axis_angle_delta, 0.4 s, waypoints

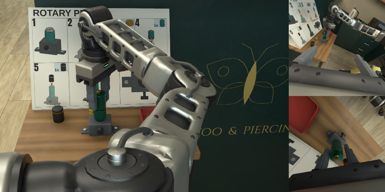R 551 -249 101, 0 0 -100, -76 65 0, 43. L 471 105 276, -4 -94 -34, -98 -3 19, 110. Camera -119 -195 533, 82 -21 -53, -22 -97 5

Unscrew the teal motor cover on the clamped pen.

right position: 0.0 0.0 0.0; rotation: 0.31 0.14 -0.94 1.1; gripper: 0.0
